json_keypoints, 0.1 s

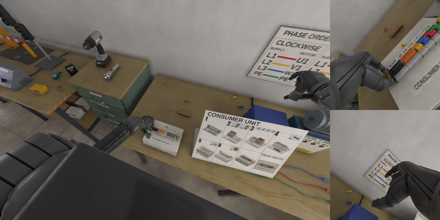R 583 -275 1192, 46 0 -89, 89 0 46, 42, tips 13 2 104, 13 77 105, 5 37 63, -8 34 56, -18 33 50. L 393 228 855, 0 0 -100, -99 13 0, 6, tips 16 -26 104, 13 -51 105, 6 -38 53, -8 -36 47, -19 -35 43. Base. Head 22 55. Camera 119 25 1507, 53 22 -82, 37 -93 0
{"right": {"points": [527.6, -275.3, 1298.6, 555.9, -274.7, 1177.9, 610.8, -274.8, 1206.7], "thumb": [12.9, 2.1, 104.3], "index": [12.8, 76.7, 104.9], "middle": [5.2, 36.8, 62.7], "ring": [-7.9, 33.5, 55.8], "little": [-18.1, 33.0, 50.5]}, "left": {"points": [392.7, 227.8, 975.1, 380.2, 229.6, 855.0, 406.0, 226.3, 855.1], "thumb": [16.0, -26.1, 104.2], "index": [13.0, -51.4, 105.1], "middle": [5.9, -38.0, 53.0], "ring": [-8.3, -35.7, 46.8], "little": [-18.6, -35.1, 42.7]}, "base": [0.0, 0.0, 0.000], "head": [0.383, 0.960]}

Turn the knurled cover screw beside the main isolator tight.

{"right": {"points": [527.8, -274.4, 1298.6, 556.3, -274.0, 1178.0, 610.9, -274.0, 1206.7], "thumb": [12.9, 2.7, 104.8], "middle": [5.2, 36.8, 62.8], "ring": [-7.9, 33.5, 55.9], "little": [-18.0, 33.0, 50.6]}, "left": {"points": [392.9, 228.6, 974.5, 379.6, 230.4, 854.4, 407.2, 226.7, 854.6], "thumb": [16.1, -24.5, 104.3], "index": [12.9, -53.8, 105.1], "middle": [5.8, -37.5, 53.6], "ring": [-8.4, -35.4, 47.0], "little": [-18.3, -35.1, 42.6]}, "base": [0.0, 0.1, 0.000]}
